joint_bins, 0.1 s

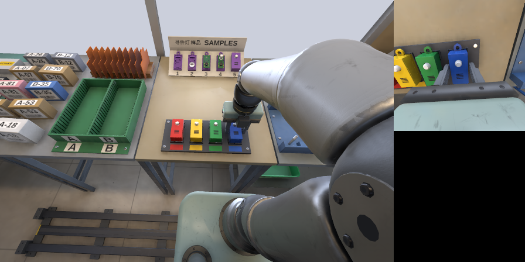R joints 29 -12 32 137 8 54 -3, 321 33 36, 0 0 -100, 2 -100 0, 47. Torso joints 315. Camera 2 153 513, 54 3 -84, 5 -100 0

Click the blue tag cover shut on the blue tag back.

128 127 127 127 128 130 127 125 128
